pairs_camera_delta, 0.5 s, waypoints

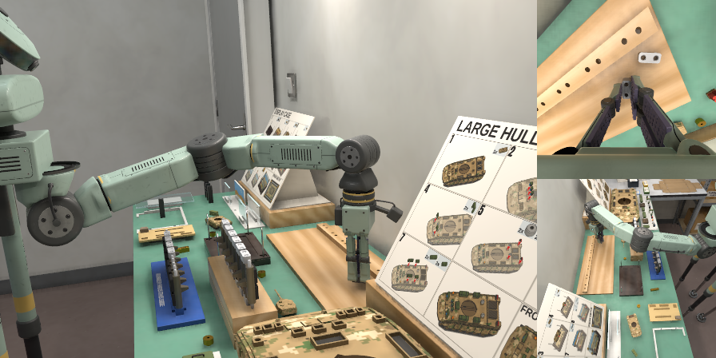R 189 189 1060, 5 97 22, -34 23 -91, 14. Base. Camera 1275, -6 -97 -22

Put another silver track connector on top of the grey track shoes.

position x=-127 y=-110 z=-27 rotation rx=+0.9 ry=+19.4 rz=+4.2 grip=-14 | base forward=+0 left=+0 turn_left=+0.0
